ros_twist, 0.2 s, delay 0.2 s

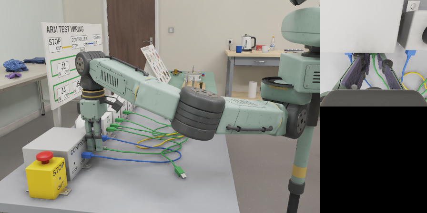R 770 71 53, 1 0 -100, 0 -100 0, 15. Base. Camera 461 804 398, 15 -95 -28, -99 -15 0

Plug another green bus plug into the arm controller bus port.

twist: {linear: {x: -0.002, y: 0.000, z: -0.002}, angular: {x: 0.00, y: 0.00, z: 0.00}}
gripper: {position: 0.030}
cmd_vel: {linear: {x: 0.000, y: 0.000}, angular: {z: 0.00}}
